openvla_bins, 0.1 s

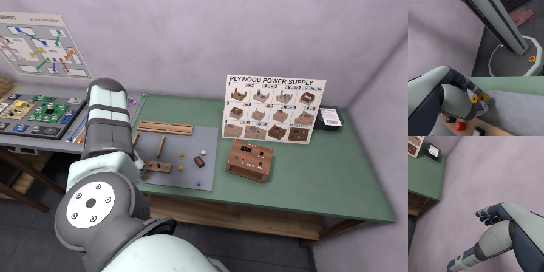R 521 276 56, 0 62 79, 69 -57 45, 81, tips 13 -10 103, 18 89 104, 3 90 105, -11 90 102. L -272 159 797, 0 62 79, -68 -58 45, 5, tips 13 -26 104, 14 -51 106, 5 -37 57, -9 -34 51. Base. Head 43 52. Camera 764, 0 -62 -79

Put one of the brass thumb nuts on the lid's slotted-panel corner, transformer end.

128 128 128 128 128 128 255 128 128 128 128 128 128 128 128 128 128 128 128 129 118 115 128 127 127 0 128 128 128 128 128 128 128 128 128 128 128 128 128 128 128 128 128
